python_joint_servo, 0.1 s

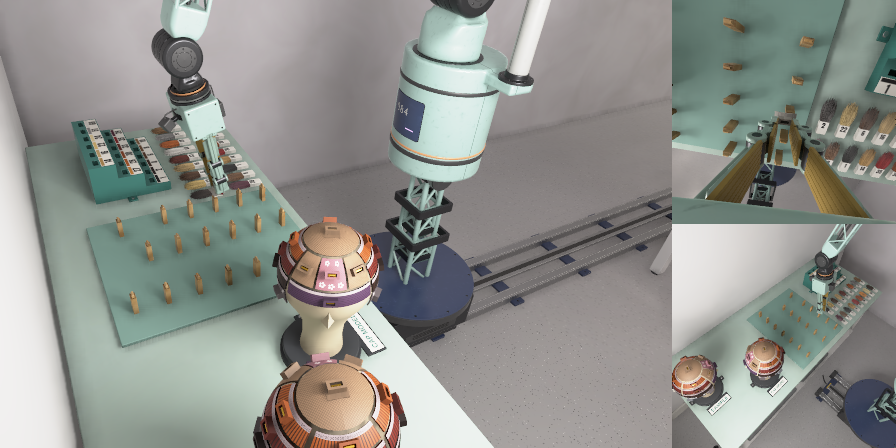R joints 0 56 107 -3 29 -2, 703 -8 94, -21 -2 -98, 7 -100 1, 22. Torso joints 227. Camera 1040 1067 788, -44 -68 -59, -87 49 8
arm.servo_j([0.002, 0.979, 1.870, -0.044, 0.503, -0.029])
arm.gripper.move(0.022)
torso.move(0.227)

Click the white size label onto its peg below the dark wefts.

arm.servo_j([-0.037, 0.933, 2.001, -0.110, 0.282, -0.020])
arm.gripper.move(0.000)
